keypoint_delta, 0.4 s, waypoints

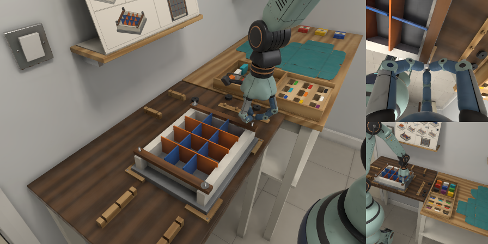R 200 456 606, 0 100 2, 73 -1 68, 14, tips 0 -16 133, 12 7 133, -13 7 132. Base. Camera 554, -1 61 79, 100 2 0

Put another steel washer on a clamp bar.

R500499488510500509490500491t500502499i496497497m504499498 B499500500
